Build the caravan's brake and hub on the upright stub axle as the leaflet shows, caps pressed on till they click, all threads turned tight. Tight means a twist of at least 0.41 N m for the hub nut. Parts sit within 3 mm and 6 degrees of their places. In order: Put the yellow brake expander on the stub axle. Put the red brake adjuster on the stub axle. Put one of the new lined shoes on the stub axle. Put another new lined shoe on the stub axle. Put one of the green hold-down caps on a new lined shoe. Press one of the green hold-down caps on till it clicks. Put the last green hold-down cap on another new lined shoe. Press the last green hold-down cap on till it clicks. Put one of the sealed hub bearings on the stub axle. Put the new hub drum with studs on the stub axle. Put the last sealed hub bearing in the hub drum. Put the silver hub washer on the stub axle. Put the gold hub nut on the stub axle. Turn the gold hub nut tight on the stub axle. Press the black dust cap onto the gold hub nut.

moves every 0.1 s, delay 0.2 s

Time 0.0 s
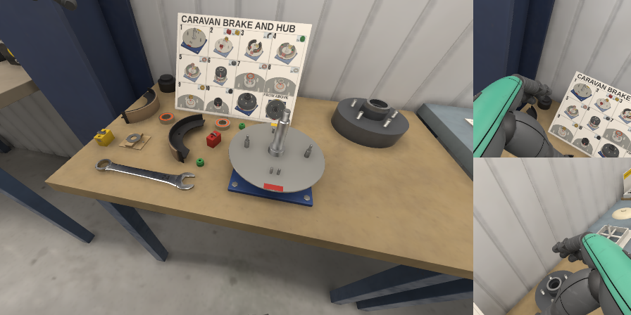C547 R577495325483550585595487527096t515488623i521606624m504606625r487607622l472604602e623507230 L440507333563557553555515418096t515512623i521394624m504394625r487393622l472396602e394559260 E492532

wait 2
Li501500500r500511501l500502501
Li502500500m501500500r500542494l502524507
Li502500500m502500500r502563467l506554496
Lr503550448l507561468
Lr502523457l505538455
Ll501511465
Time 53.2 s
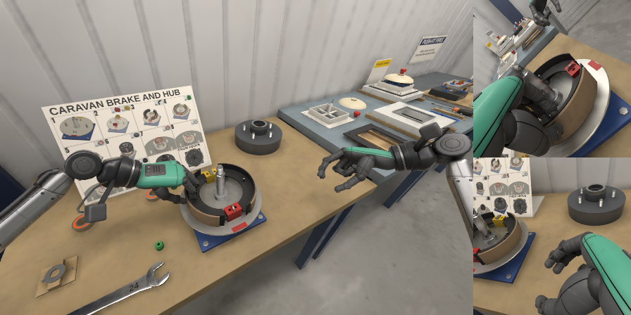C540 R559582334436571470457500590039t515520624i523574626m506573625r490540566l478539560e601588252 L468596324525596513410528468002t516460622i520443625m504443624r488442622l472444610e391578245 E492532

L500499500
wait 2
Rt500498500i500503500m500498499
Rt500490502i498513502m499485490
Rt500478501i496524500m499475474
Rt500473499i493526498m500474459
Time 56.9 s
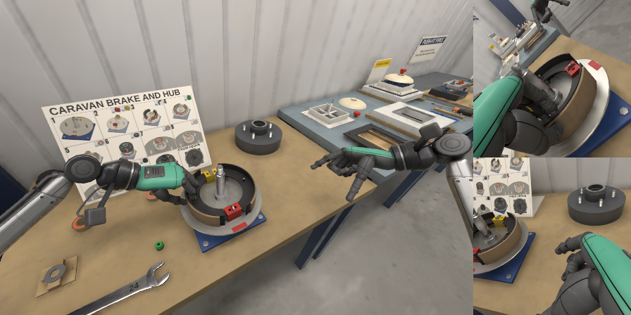C540 R559582334436571470457500590071t515488623i515605624m506544575r490540566l478539560e601588252 L468596324527595514410530468003t516461623i521443625m504443624r488442622l472444610e391579243 E492532

Lt500502500i500498500m500498500r500498500l500497500
Lt500502500i500498500m500497500r500497500l500497500
Lt500502500i500498500m500498500
hold
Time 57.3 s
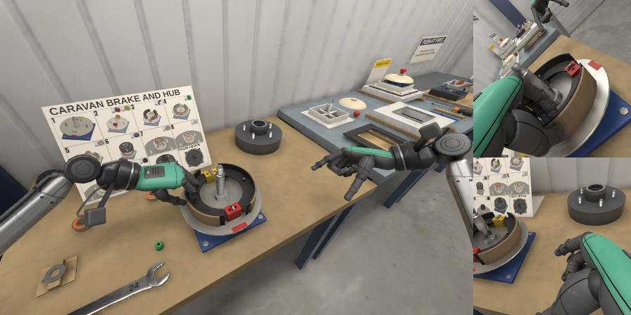C540 R559582334436571470457500590067t515492624i515602625m506544575r490540566l478539560e601588252 L468596324527595514410530468008t516463623i520440625m504442624r488440622l472442610e391579243 E492532

R497499498t500505501i500494501 Lt500502500m500499500r500498500l500496500
R483499491501499499500t500511501i500488501 Lt499503501i501499500m500498501l500494500
R468499483501498498500t500513500i500486500 L499496499t499503501
R458499478502497498500t500510500i500489500 L495484497t499503501m500498501
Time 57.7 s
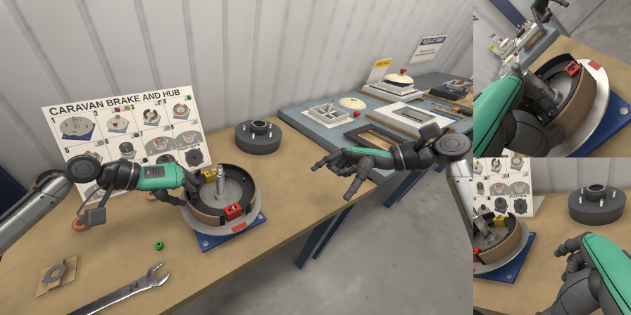C540 R558582333436571470457500590062t515494624i515599625m506544575r490540566l478539560e601588252 L468596324527595514410530468011t516466623i520439625m504440624r488437622l472438610e391579243 E492532

R454499476502497497500t500509500i500489500 L490473495499499499500i500499500
R453498476502497497500t500512500i500488500 L485473495496495497500t500501500
R454498477502497498500t500511500i500495500 L482480495492491495500
R453498479502497498500i500496500 L481489496490489494500
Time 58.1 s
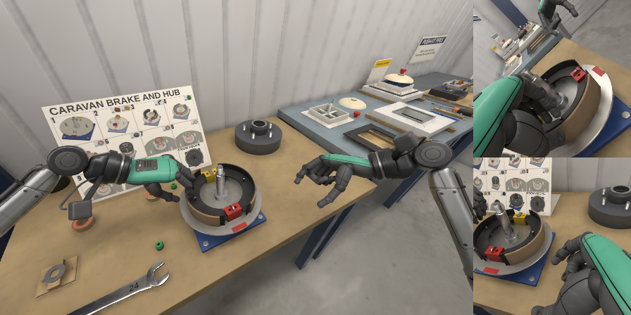C540 R540582324440574469453499588040t515508625i515582625m506544575r490540566l478539560e598592248 L465589322528595513411531467016t515469624i521438625m504438625r488437622l472434610e389577243 E492532

R452498481502496497500t500503499i501493499m500500499r500500499l500500499 L481495497489488494500
R450498483503496496500t500499500i500498500r499500500l501500500e490504514 L482498498489487493500
R449498486503496496500t500503500i500496500r499500500e486504519 L482499498489487493500
R449498488503495496500t500501500i500502500r500500501e483503525 L482498497489488494500
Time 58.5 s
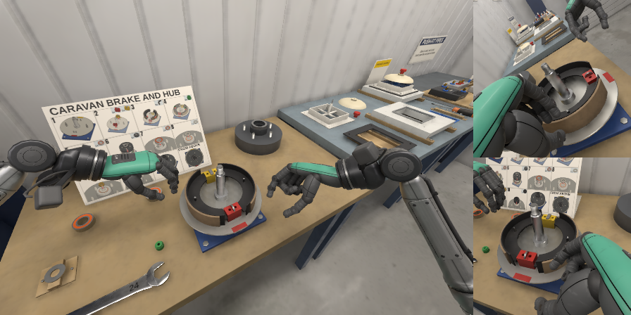C540 R520582315446578468448499586026t515518624i515574625m507544574r490540566l478539559e596593248 L457584320534594505421532448017t515469624i521437625m504437625r488437622l472434610e385573238 E492532

R449498489504494496500t500501500e479503529 L481498497489488494500
R448499489504494496500i500502500e474504531 L482499497489488493500
R447498489504495496500e469503532 L481499498489487493500
R448498489503495495500e464501531 L481498497489487493500
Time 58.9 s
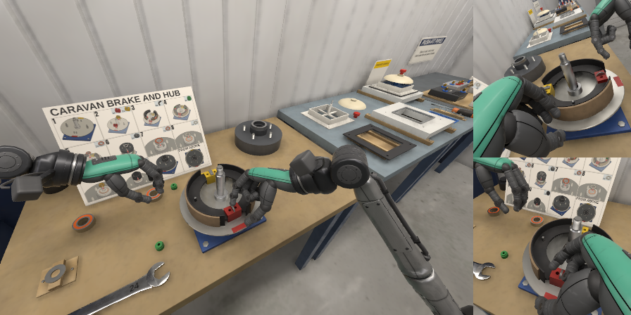C540 R499582309453583469442498581026t515518624i515575625m507544574r490540566l479539560e589595258 L450584319543590497435529429017t515469624i521437625m504437625r488437622l472434610e381570232 E492532

R448499489503495495500e461500529 L482498497489488494500
R448500490504495495500e459498526 L482499497489488494500e492485486
R449504491504494496500 L482499497489488493500
R452513496504494495500 L482498497489488493500
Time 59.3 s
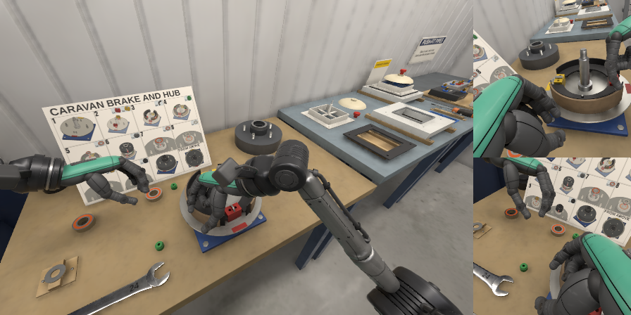C540 R474582304463588470435499576027t515518624i515576625m507544574r490540566l479539560e569595274 L442583317554584491455520413017t515469624i521437625m504437625r488437622l472434610e377564224 E492532

R458524503504494495500 L482499496489488494500
R470534511504494495500 L482499496489488494500
R480540516504495496500e497496506 L483499496490488494500
R488537517503496497500e504494508 L485498497491489494500
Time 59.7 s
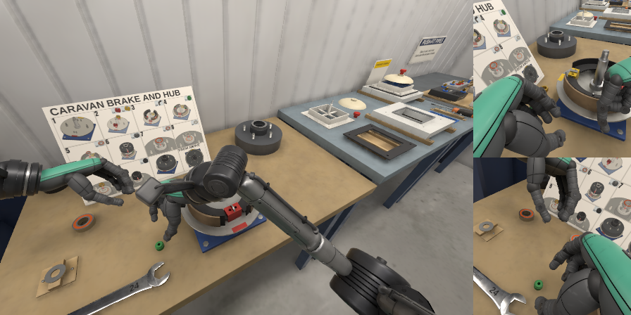C540 R458590304472592472429500570027t515518624i515576625m507544574r490540566l479539560e558594279 L435583316563577489471510405017t515469624i521437625m504437625r488437622l472434610e375559219 E492532

R494529515502498498500e504496505 L489499498493492496500
R497516508501499499500 L494499499496496498500
R500506503
hold
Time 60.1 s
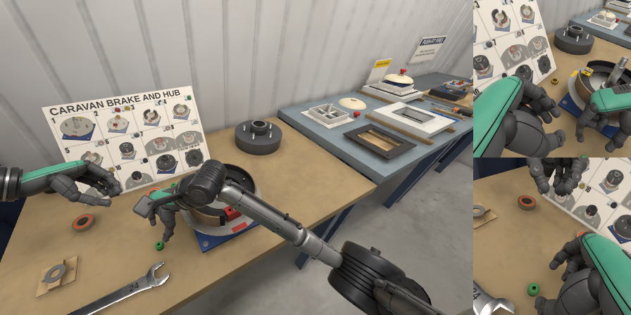C540 R454603310477594474425501567027t515518624i515576625m507544574r490540566l479539560e557592281 L430582315570571490485501401017t515469624i521437625m504437625r488437622l472434610e373553214 E492532

hold
hold
R500501500t500501500
R498510498
R496519496t500506499i500495499r500500499l500500499
